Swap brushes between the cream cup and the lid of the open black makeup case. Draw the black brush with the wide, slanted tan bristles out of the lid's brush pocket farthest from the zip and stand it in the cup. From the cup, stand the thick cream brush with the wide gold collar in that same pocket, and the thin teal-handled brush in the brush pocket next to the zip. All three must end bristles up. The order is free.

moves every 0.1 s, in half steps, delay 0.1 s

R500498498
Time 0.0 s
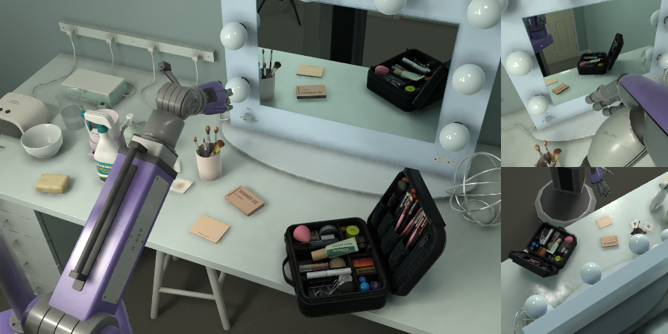C542 R459704545467570563589499546093t515490622i521603619m504605623r487605619l472601598e442684478

Rm500499500
Ri498500500m500485501r500493502l500498501
Ri496500500m500461494r500464501l501481507
R502498498i495500500m501443477r501442485l504457503
Rm502451466r503441464l509441481
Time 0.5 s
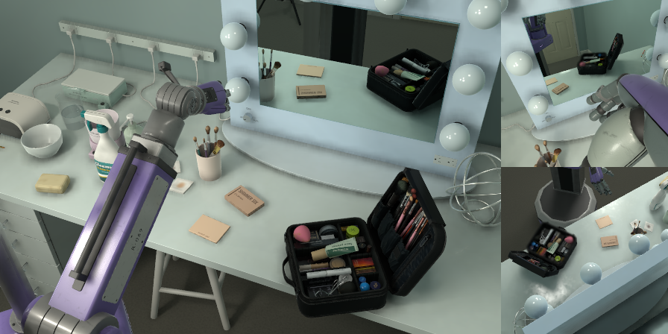C542 R459704545467570563589499546084t515490622i518603619m504576621r487581622l472589604e442684478

Rm502472471r504464462l509453467
Rm501490485r503486474
Rm501497494r501498490l503494489
Rm500499498r500499494l502499494
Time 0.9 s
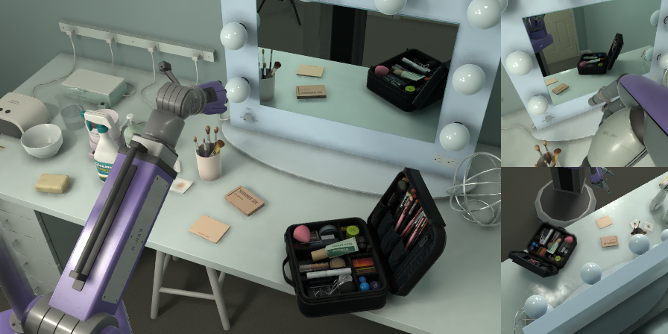C542 R459704545467570563589499546065t515490622i516603619m506537588r491532582l481533574e442684478

R508502497502502498500t500504500i500497501
R522508498501508496500t500508500i499494502
R543518501503516491500t500510500i499491502r500499499
R565526503504524485500t500510500i500490502
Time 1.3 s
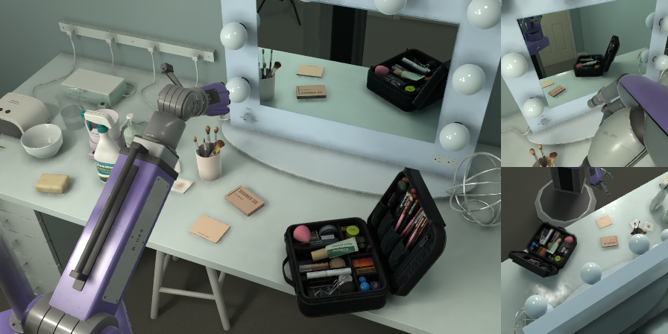C542 R462706545471571565590497543056t515496622i515599620m506536587r491532578l482533570e443685478

R580534503505530481500t500510500i500491502
R588538504505532481500t500511500i500495501
R592540503505534479500t500510500i500495501
R594540503505536479500t500507500i500493501
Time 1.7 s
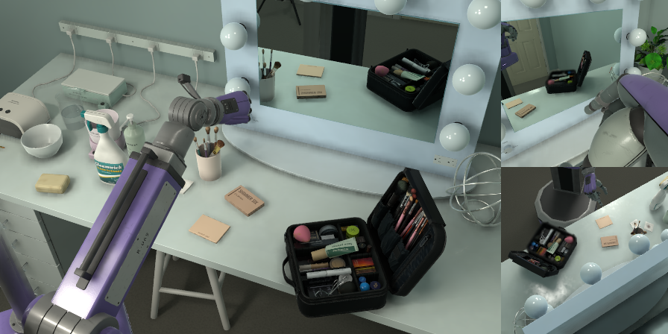C542 R480713547494571570596485524038t515509622i515589622m506536587r491531578l482533570e446693481

R593540501505536479500t500506500i500490501
R591540499505534479500t500504500i500495500
R591540497506534477500t500503500i500498500
R590540495506536477500t500498500i500499500
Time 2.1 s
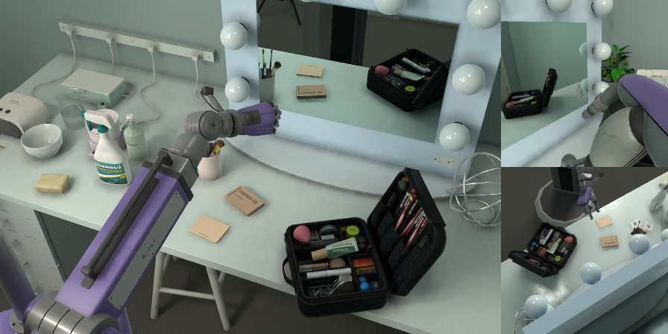C542 R500722547521568571595470500027t515516622i515580623m506536587r491531578l482533570e451704487

R588540493505536479500t500499500i500498500
R590540491505536479500t500498500i500499500
R587540489507536479500t501512498i501487499m500499498r500499497l501499499
R585542490507536479500t500501500i499500500m500501500r500500499l500500501
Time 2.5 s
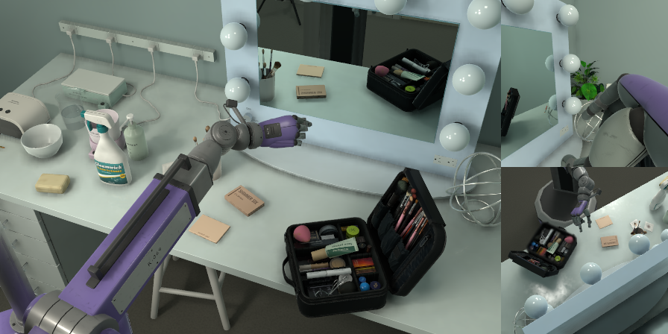C542 R520730546547560564587457476026t515515622i516578623m506536587r491531578l482533570e459716495

R583542488505536479500t500508499i500493500m500500499l501500500
R583540486504536477500t499496500i499505500m500501501r500500501l500501501
R582540482504536477500
R580542482507534479500
